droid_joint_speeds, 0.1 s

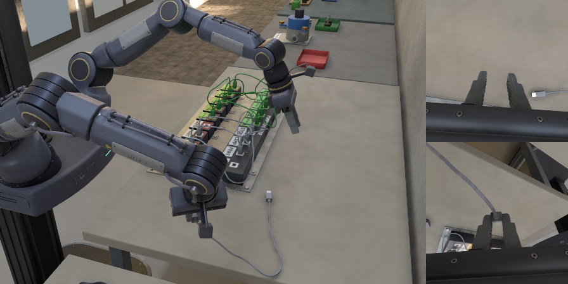R joints 12 56 10 51 -4 90 55, 575 -221 129, -27 42 -87, -84 -54 0, 15. L joints -1 56 11 50 -38 57 22, 727 191 169, 39 3 -92, 7 -100 0, 30. Torso joints 524. Base. Camera 858 -917 754, -28 82 -50, 95 32 0

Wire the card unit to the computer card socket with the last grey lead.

[0.17, -0.25, -0.04, 0.01, 0.16, 0.01, 0.22, 1.00, 0.00, 0.00, 0.00, -0.01, 0.00, 0.00, 0.00, 0.73, -0.001, 0.000, 0.000, 0.00]
